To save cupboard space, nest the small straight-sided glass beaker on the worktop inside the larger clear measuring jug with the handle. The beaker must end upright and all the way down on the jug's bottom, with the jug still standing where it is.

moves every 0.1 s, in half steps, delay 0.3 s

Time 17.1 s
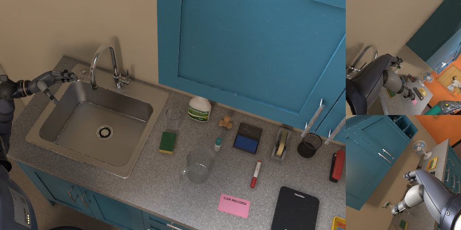C557 R500764317512503599599498488096t515488623i521606624m504606625r487607622l472604602e435829239 L402774452588506453453520414096t515512623i521394624m504394625r487393622l472396602e318847429

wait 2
Li501500500r500511501l500502501
Li502500500m501500500r500542494l502524507
Lm502500500r502564467l506554496
Lr503552448l507562468
Li501500500r502525456l504538454
Ll502512462
Lr500500495l500500484
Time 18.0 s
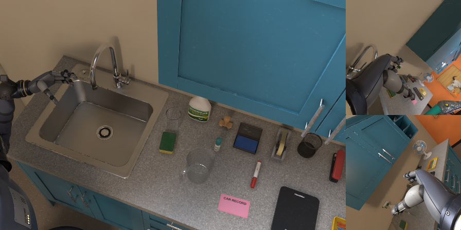C557 R500764317512503599599498488096t515488623i521606624m504606625r487607622l472604602e435829239 L402774452588506453453520414096t515512623i523395624m505394625r488449604l476436606e318847429

Lt500499500i500501500m500501500r500499495l501500494
L507502502503500501500t500491501i500512501m500509500
L516508503506500504500t500489501i500515501m500512500
L535516508512502508500t500485501i500513500m500512500
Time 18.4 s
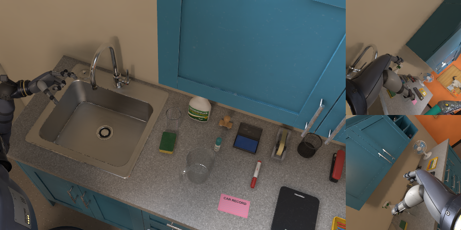C557 R500764317512503599599498488096t515488623i521606624m504606625r487607622l472604602e435829239 L402774452588506453453520414096t515512623i524395624m506394625r490461570l478461561e318847429

L558524512519504512500t500487500i500512500m500512500
L576530514525504516500t500487500i500512500m500512500
L587536516530504518500t500486500i500513500m500512500
L594538516532504518500t500487500i500512500m500512500
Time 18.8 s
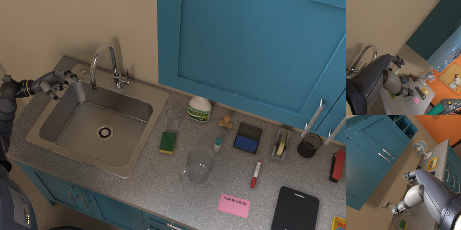C557 R500764317512503599599498488096t515488623i521606624m504606625r487607622l472604602e435829239 L407776453587513453451524416075t515499624i524410625m506407625r490460567l479461559e319845433

L594540516532502518500t500489500i500512500m500512500
L594540516531502520500t500491500i500505500m500512500
L594538518531504520500t500493500i500505500m500505500
L594540518533504520500t500498500m500505500
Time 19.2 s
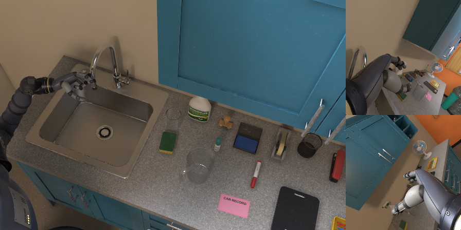C557 R500764317512503599599498488096t515488623i521606624m504606625r487607622l472604602e435829239 L424784457583532454445533423047t515484624i524424625m506420625r490460567l479461559e322840442

L596540515533502520500i500501500m500501500e565464542
L596540515533502520500t500494499i500504499m500505499r500500499e578472531
L596540515533504520500t500499500i500501500m500501500e583478522
L595542514532504518500t501493499i500504500m500504499r500500498l500500499
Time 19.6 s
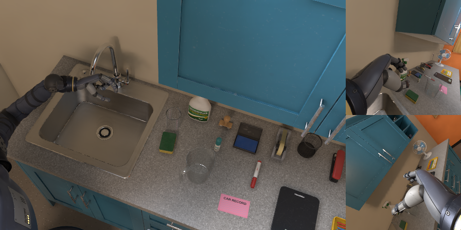C557 R500764317512503599599498488096t515488623i521606624m504606625r487607622l472604602e435829239 L444794460575554462437542435030t515475624i524432625m506430625r490460567l479461559e331830455

L595542514532504518500t500501500i500499500m501499500r500499500l500500501
L595544514533504520500r500500501l500500501
L592546512533504520500i500498500r500500501l500500501
L592550510530504518500
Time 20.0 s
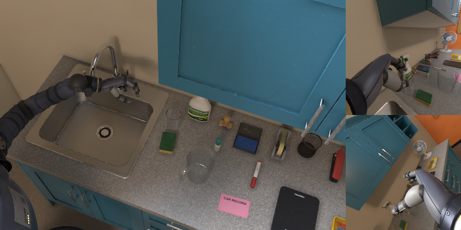C557 R500764317512503599599498488096t515488623i521606624m504606625r487607622l472604602e435829239 L465804464565572475428546448024t515473624i524434625m506433625r490460566l479461559e348824460

L592552510532504518500
L587556510533504520500
L585562511533504520500
L578562509532504516500
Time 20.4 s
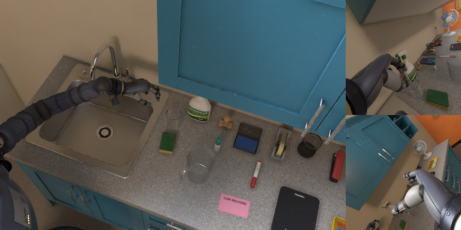C557 R500764317512503599599498488096t515488623i521606624m504606625r487607622l472604602e435829239 L487816469551586494419545463026t515473624i524433625m507432625r490460566l478461560e373820457

L566560505527502515500
L548548503521502511500
L530530500515502507500
L515516499
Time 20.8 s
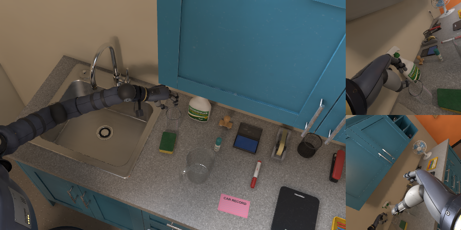C557 R500764317512503599599498488096t515488623i521606624m504606625r487607622l472604602e435829239 L504830472538591514412540477026t515474624i524433625m507432625r490460566l478461560e389816450

L504506500503500501500
L501502502
hold
hold
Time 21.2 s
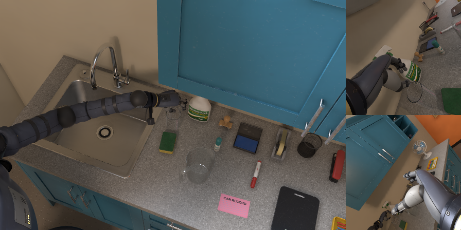C557 R500764317512503599599498488096t515488623i521606624m504606625r487607622l472604602e435829239 L509836472533592522409538481026t515474624i524433625m507432625r490460566l478461560e393815447

hold
L501506504
L504514511
L508526521
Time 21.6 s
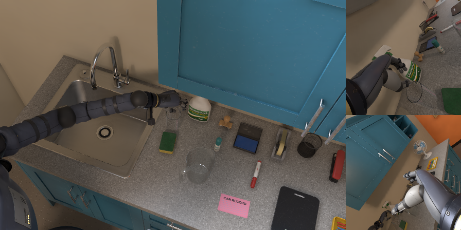C557 R500764317512503599599498488096t515488623i521606624m504606625r487607622l472604602e435829239 L510836473533592522409538481026t515474624i524433625m507432625r490460566l478461560e394815447

L512540526
L511552524
L506558517
L501554508
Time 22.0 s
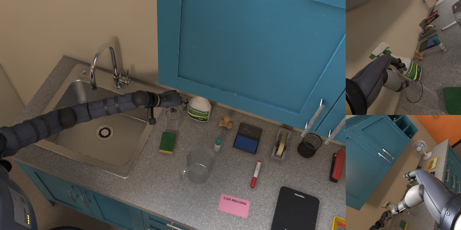C557 R500764317512503599599498488096t515488623i521606624m504606625r487607622l472604602e435829239 L511842477533592522409538481026t515474624i524433625m507432625r490460566l478461560e396815446

L501544502
L500530500
L500520500
L500510500
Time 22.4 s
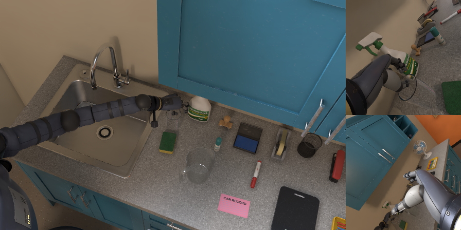C557 R500764317512503599599498488096t515488623i521606624m504606625r487607622l472604602e435829239 L512852479533592522409537481026t515474624i524433625m507432625r490460566l478461560e397816443

hold
hold
Lt500496500i500504500m500504500
hold
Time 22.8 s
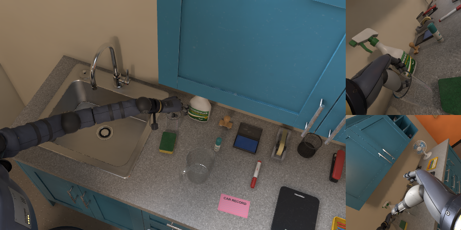C557 R500764317512503599599498488096t515488623i521606624m504606625r487607622l472604602e435829239 L512856479533592522409538481026t515474624i524433625m507432625r490460566l478461560e398817442

Li500505500m500504500
Lt500497500i500505500m500505500
Lt500497500i500505500
Li500505500m500505500
Lt500497500i500505500m500505500
Lt500497500i500505500m500505500
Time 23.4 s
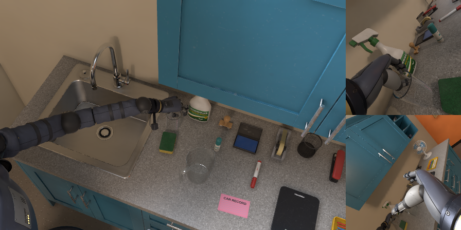C557 R500764317512503599599498488096t515488623i521606624m504606625r487607622l472604602e435829239 L512856479533592522409538481015t515469624i524439625m507438625r490460566l478461560e398817442

Lt500497500i500505500m500505500
Lt500497500i500505500m500505500
Lt500496500m500505500
hold
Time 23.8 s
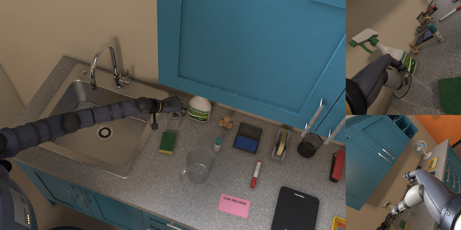C557 R500764317512503599599498488096t515488623i521606624m504606625r487607622l472604602e435829239 L512856479533592522409538481006t515466624i524445626m507444625r490460566l478461560e398817442

Lt500499500m499501499
Lt501486495i498508497m499507496r500500498l500500499
Lt503472487i496515493m498514492r500500497l501500497
Lt505462478i494520489m498519488
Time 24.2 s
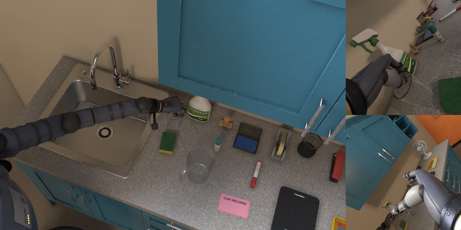C557 R500764317512503599599498488096t515488623i521606624m504606625r487607622l472604602e435829239 L512856479533592522409538481000t515463624i524449626m506448625r490460566l478461560e398817442

Li493518490r500500497l501499497
L500494500i492517491m497519488r500500497l501499497
L500484500t506465480i493519491
L500464500i493519490r500500497l500500498
L499442498i493520490l500500498
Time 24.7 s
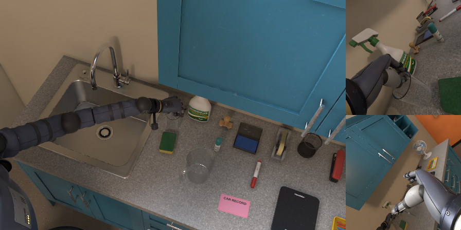C557 R500764317512503599599498488096t515488623i521606624m504606625r487607622l472604602e435829239 L512856479533592522409537481000t515460623i524451625m506449625r490460562l479460556e398817442

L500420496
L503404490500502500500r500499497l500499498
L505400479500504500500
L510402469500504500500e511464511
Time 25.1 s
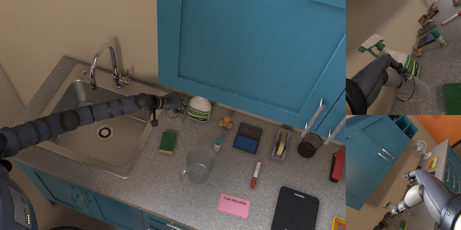C557 R500764317512503599599498488096t515488623i521606624m504606625r487607622l472604602e435829239 L512844478534592522409538481000t515460623i524451625m506450625r490460559l479460553e397814445

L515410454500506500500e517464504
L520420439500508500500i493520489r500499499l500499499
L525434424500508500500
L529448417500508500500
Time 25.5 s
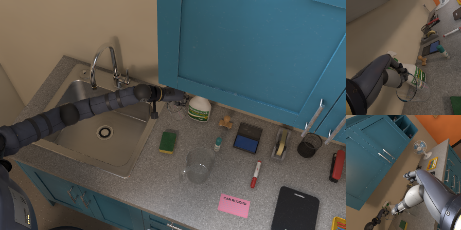C557 R500764317512503599599498488096t515488623i521606624m504606625r487607622l472604602e435829239 L515823472535591521409538484000t515460623i524451625m506450625r490459557l478459552e399807447

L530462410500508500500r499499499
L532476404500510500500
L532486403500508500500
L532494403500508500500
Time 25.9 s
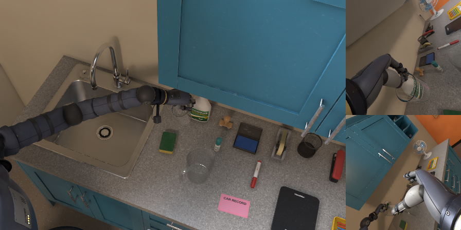C557 R500764317512503599599498488096t515488623i521606624m504606625r487607622l472604602e435829239 L521811454536591519408538490000t515460623i524451625m506450625r490458556l478458551e406803442

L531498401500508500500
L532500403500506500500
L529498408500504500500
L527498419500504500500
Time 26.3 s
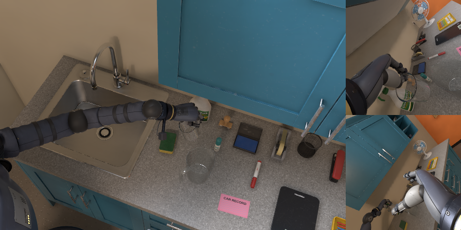C557 R500764317512503599599498488096t515488623i521606624m504606625r487607622l472604602e435829239 L528810432537591517408538496000t515460623i524451625m506450625r490458556l478458551e413802432

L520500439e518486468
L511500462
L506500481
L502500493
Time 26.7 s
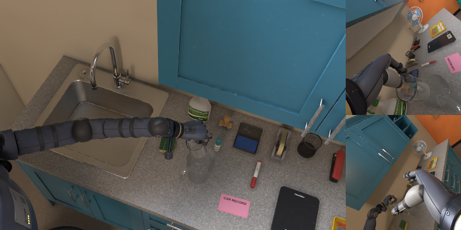C557 R500764316512503599599498488096t515488623i521606624m504606625r487607622l472604602e435829239 L534810414537591516408538498000t515460623i524451625m506450625r490458556l478458551e419799422

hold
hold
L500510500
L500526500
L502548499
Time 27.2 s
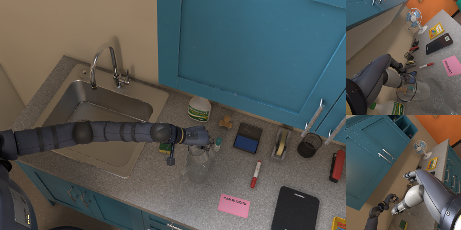C557 R500764317512503599599498488096t515488623i521606624m504606625r487607622l472604602e435829239 L535810412537591516408538498000t515460623i524451625m506450625r490458556l478458551e419799421

L506566498
L506580498
L506584498
L504584500i493521488r500499500
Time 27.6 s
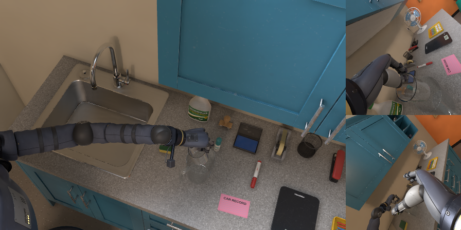C557 R500764317512503599599498488096t515488623i521606624m504606625r487607622l472604602e435829239 L535815412537591516408538498000t515460623i524451625m506450625r490458556l478458551e419802420

L503582501
L500574500e497514497
L499562498e498506501
L501548502e499502498
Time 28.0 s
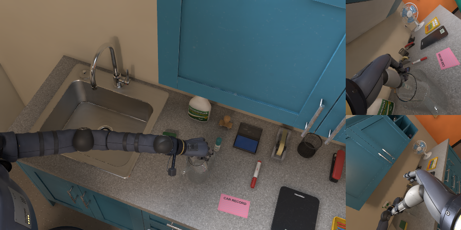C557 R500764317512503599599498488096t515488623i521606624m504606625r487607622l472604602e435829239 L537836412537591516408538498000t515460623i524451625m506450625r490457556l478458551e417810416

L500540500e500500496
L500530500e503496497
L502524499e504496492
L502522499e505496492
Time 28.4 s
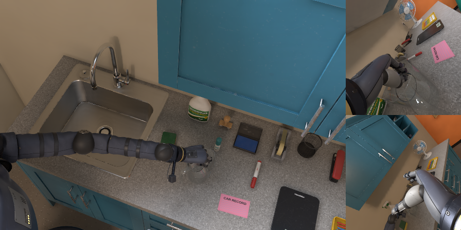C557 R500764317512503599599498488096t515488623i521606624m504606625r487607622l472604602e435829239 L537849412537591516408538498000t515460623i524451625m506450625r490457556l478458551e417811416

L500518500e504498494
L501510502
hold
Lt507467481i493522488m497520486
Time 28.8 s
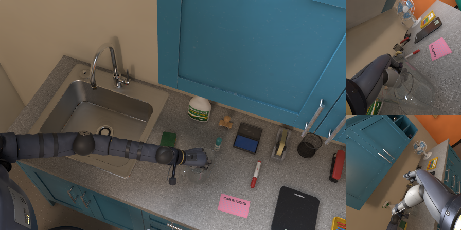C557 R500764317512503599599498488096t515488623i521606624m504606625r487607622l472604602e435829239 L537854411538591516408538498000t515459623i524450625m507449625r490457556l478458551e418810415

L501510502
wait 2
L501500502500500500500
hold
L503502501
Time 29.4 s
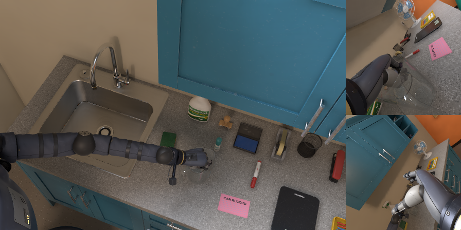C557 R500764317512503599599498488096t515488623i521606624m504606625r487607622l472604602e435829240 L537854411538591515408538498000t515459623i524450625m507449625r490457556l478458551e418809414

hold
hold
hold
L500500500
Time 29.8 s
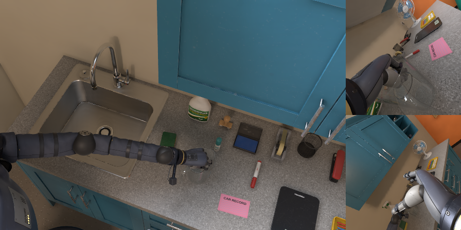C557 R500764317512503599599498488096t515488623i521606624m504606625r487607622l472604602e435829239 L538854411538591515408538498000t515459623i524451625m507449625r490457556l478458551e418809414

hold
hold
hold
Lt506471485i494519490m497518488
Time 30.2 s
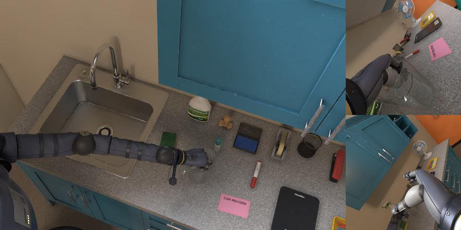C557 R500764317512503599599498488096t515488623i521606624m504606625r487607622l472604602e435829239 L538854411538591515408538498000t515459623i524450625m507449625r490457556l478458551e418809414

Lt502487496i497508497m499508496
Lt500501500i500499500m500499500
Lt500502500i501498500m500498500
Lt500503499i501496500m500497499
Lt500504500i500496500m500497500
L500500500t500507501i500492500m500492500r500502503l500501503
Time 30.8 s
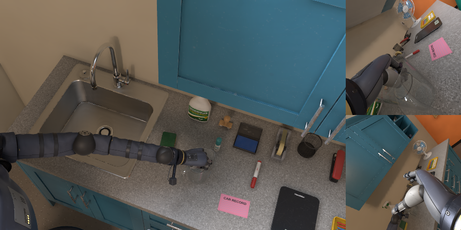C557 R500764317512503599599498488096t515488623i521606624m504606625r487607622l472604602e435829239 L538854411538591515408538498000t515460623i524449626m507448626r490457556l478458551e418809414

Li499494500m499494500r500503504
Lt500502501r500502506l501502506
Ll500501503
Ll500500503
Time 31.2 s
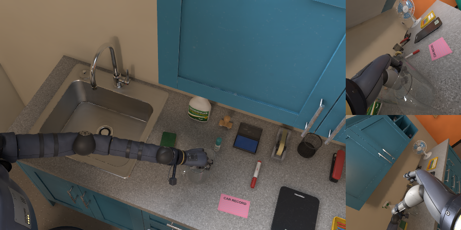C557 R500764317512503599599498488096t515488623i521606624m504606625r487607622l472604602e435829239 L538854411538591515408538498009t515466623i524443625m507441626r490458558l478459552e418809414

L501496502r500500502l500500502
L498490501r500500502
L498470501r500500502e500484522
L498446501r500500502l501500501e500474530
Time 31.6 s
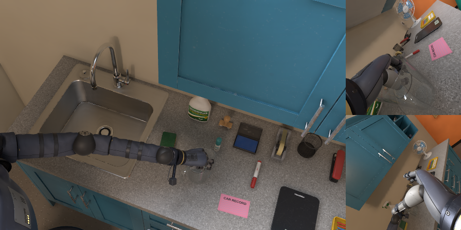C557 R500764317512503599599498488096t515488623i521606624m504606625r487607622l472604602e435829239 L538854411538591515408538498012t515467624i524440626m506439625r490460562l478460556e418809414

L498422501m500501500r500500502
L496410500t500503501i500497500m500498500
L488404502501500502500t500511501i500488500m500489500l500501501
L475406507500500504500t500519500i500480500m500481500
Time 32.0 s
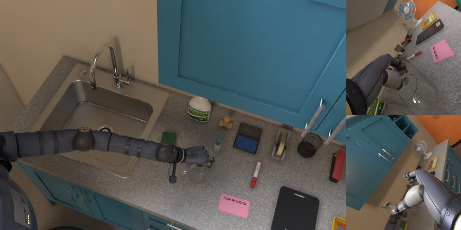C557 R500764317512503599599498488096t515488623i521606624m504606625r487607622l472604602e435829239 L538847412538591516408539498012t515467624i524440626m506439626r490460565l478460558e418807418

L454418515500500504500t500525500i500475500m500476500
L436434524500500504500t500525500i500476500m500476500e465484571
L421454530498500507500
L416466532498500507500
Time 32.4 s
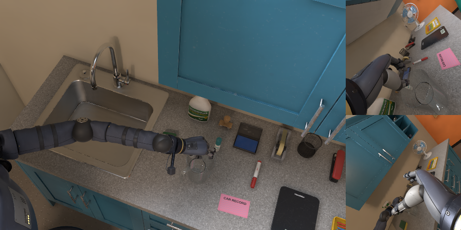C557 R500764316512503599599498488096t515488623i521606624m504606625r487607622l472604602e435829239 L533825412536592516407537498039t515480625i524425626m506425626r490460566l478461560e415799429

L421476528500500506500
L432484523
L451490516
L470494511499500503500
